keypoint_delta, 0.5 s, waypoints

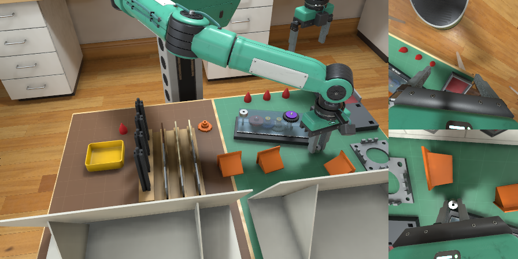R 306 651 613, 0 100 -1, -94 -1 -34, 21. L 339 520 944, 0 100 0, 90 0 43, 110. Camera 673, -3 68 73, 100 5 0

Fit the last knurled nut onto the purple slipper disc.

R499452499479500498521500507 L499500500501499499501499499
